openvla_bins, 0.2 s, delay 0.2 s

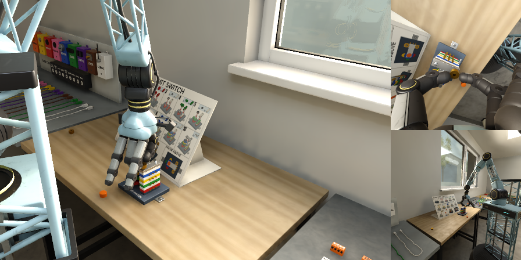R -155 100 988, -3 90 43, -35 39 -85, 16, tips 0 -23 158, 30 125 157, 0 17 160, -30 122 159. Camera 636, 3 -90 -43

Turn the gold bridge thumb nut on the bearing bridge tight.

128 128 128 128 128 128 0 128 133 126 128 122 133 128 120 125 128 124 132
